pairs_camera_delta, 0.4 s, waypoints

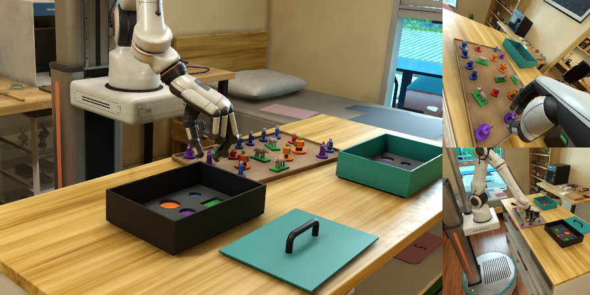R -30 9 1337, -2 95 30, 98 8 -16, 24, tips 22 44 176, 34 89 178, 9 89 178, -14 57 94, -31 55 85. Base. Camera 1314, 6 -95 -31

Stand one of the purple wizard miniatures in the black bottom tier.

position x=+0 y=+4 z=+1 rotation rx=-0.2 ry=+0.1 rz=+0.0 grip=+1 thumb thumb_x=+0 thumb_y=+0 thumb_z=+0 index index_x=+0 index_y=+0 index_z=+0 middle middle_x=+0 middle_y=+0 middle_z=+0 ring ring_x=+0 ring_y=+0 ring_z=+0 little little_x=+0 little_y=+0 little_z=+0 | base forward=+0 left=+0 turn_left=+0.0
